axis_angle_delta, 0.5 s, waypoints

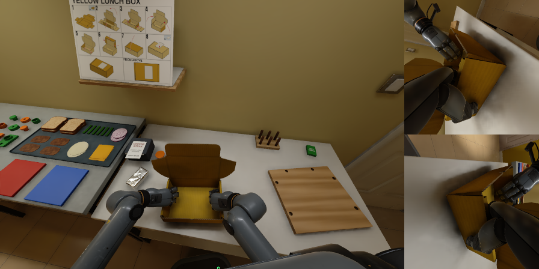R 365 -134 836, 58 -26 -77, 10 96 -25, 5, tips 14 41 123, 25 65 123, 6 61 124, -14 58 120. L 410 103 833, 55 -9 -83, 17 99 0, 10, tips 16 -39 121, 25 -67 123, 6 -65 123, -14 -66 120. Base. Camera 129 -12 1503, 68 -10 -72, -15 -99 0

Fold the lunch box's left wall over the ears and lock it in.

right position: 0.2 0.4 -0.2; rotation: 1.00 -0.01 -0.04 14.0; gripper: 0.0; thumb: 0.2 2.6 -1.2; index: 0.1 -0.8 -0.2; middle: -0.1 -0.7 -0.3; ring: 0.0 -0.1 0.0
left position: -0.1 -0.2 0.1; rotation: -0.96 0.27 -0.06 4.6; gripper: 0.0; thumb: 0.5 -2.4 -1.0; index: 0.0 0.7 -0.2; middle: 0.0 0.8 -0.3; ring: 0.0 0.3 0.0
base: 0.0 0.0 0.0
